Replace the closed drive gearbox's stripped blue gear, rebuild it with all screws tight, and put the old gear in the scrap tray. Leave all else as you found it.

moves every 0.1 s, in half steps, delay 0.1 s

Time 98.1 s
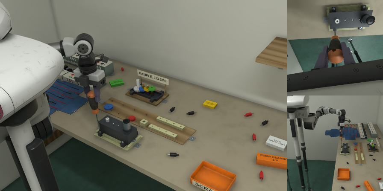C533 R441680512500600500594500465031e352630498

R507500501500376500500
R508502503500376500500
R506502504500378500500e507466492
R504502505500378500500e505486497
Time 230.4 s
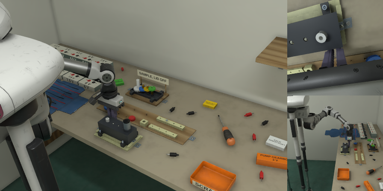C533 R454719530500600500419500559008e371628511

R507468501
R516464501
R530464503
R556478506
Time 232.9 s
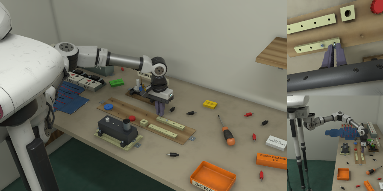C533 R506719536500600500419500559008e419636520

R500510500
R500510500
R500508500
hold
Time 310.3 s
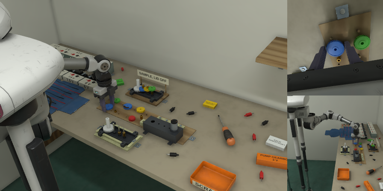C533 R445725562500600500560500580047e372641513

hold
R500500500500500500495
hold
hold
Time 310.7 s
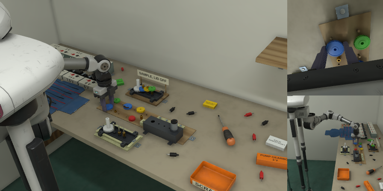C533 R445725562500600500560500580040e372641513

hold
R500500500500500500495
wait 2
R501482497500500500504
R503464492
R506454471
R508452443
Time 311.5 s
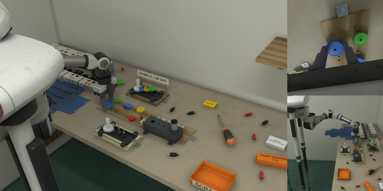C533 R446719559500600500560500580040e371638512

R512448416
R518444400
R519450388
R518458387
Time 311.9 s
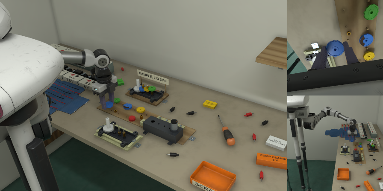C533 R449709542500600500560499580040e367631509

R518474391
R515488404
R512504429
R508514458
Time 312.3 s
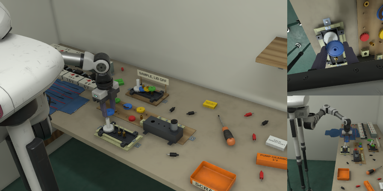C533 R453705521500600500560500580040e365624506

R504512480
hold
R500500500501500502500
hold
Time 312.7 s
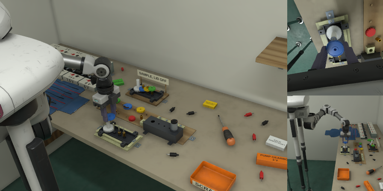C533 R453707517500600500560500580040e366624507

hold
hold
R504502498
R506506495
R508508494
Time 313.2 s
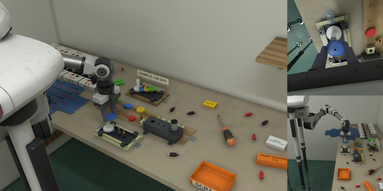C533 R454707517500600500560500580040e367624507

R506508495
R506506495
R506506495
R507508496
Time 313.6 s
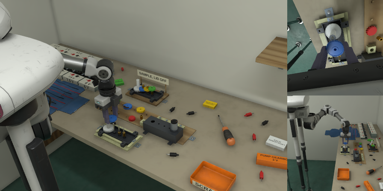C533 R455708515500600500560500580040e368625508

R505510497
R502510499
R500510500
R500512500
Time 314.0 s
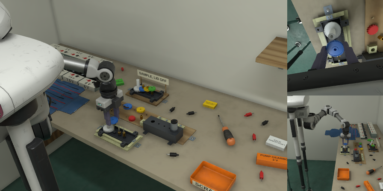C533 R456710515499600500560500580040e369626509

R502512499
R502512499
R500510500
R500510500
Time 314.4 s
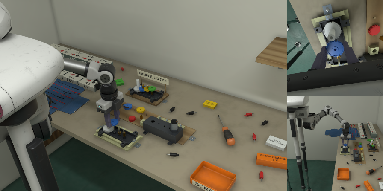C533 R456713515500600500560500580040e370627510

R500510500
R500512500
R500512500
R500512500
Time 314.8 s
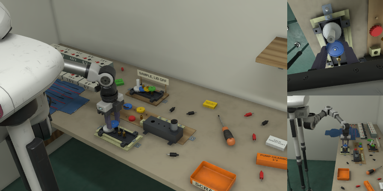C533 R456715515500600500560500580040e370628510

R500510500
R500510500
R500512500
R499512498
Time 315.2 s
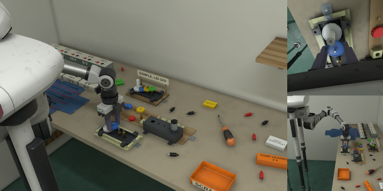C533 R456718515500600500560500580040e371630511

R499512498
R500510500
R501510502
R500510500
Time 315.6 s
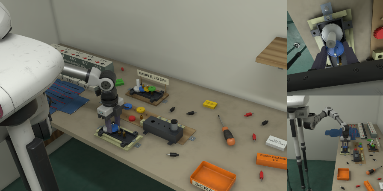C533 R456720515500600500560500580040e371631511

R500510500
R500508500
hold
hold
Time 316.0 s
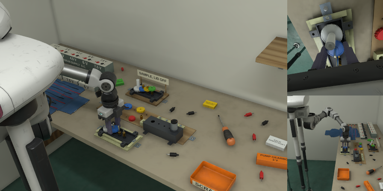C533 R456721515500600500560500580040e371632511

hold
hold
R500500500
hold
hold
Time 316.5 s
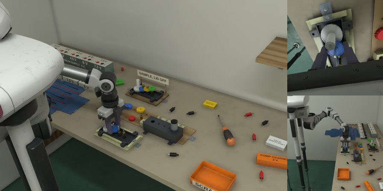C533 R456721515500600500560500580040e371632511

hold
R500500500500500500512
hold
hold
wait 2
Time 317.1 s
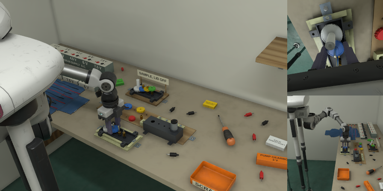C533 R456721515500600500560500580046e371632511

hold
hold
R500492500
R500476500500500500495
R500456500
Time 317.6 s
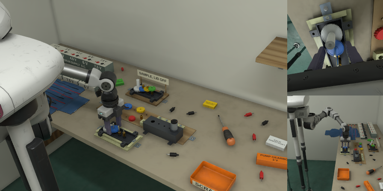C533 R456720515500600500560500580052e371631511

R500440500
R504430503
R506426508
R520444517500500500495
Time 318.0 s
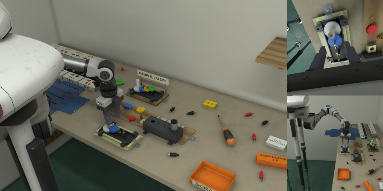C533 R457705515500600500560500580047e369623508

R532474529
R551506544500500500495
R566530557
R578544564500500500495
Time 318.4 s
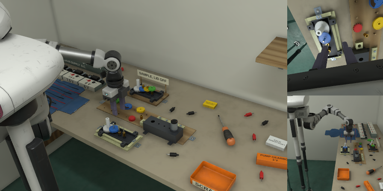C533 R467704524500600500560500580037e379625513

R581548570
R573546562500500500495
R557542548
R538540533502500499496
